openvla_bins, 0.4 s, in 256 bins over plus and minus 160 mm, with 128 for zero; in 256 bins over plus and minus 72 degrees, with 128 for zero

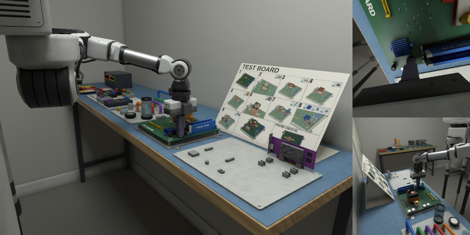R 15 53 920, 0 96 29, 82 -16 54, 0. Base. Camera 353, 1 -96 -29

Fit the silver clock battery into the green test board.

128 118 124 128 128 128 1 128 128 128
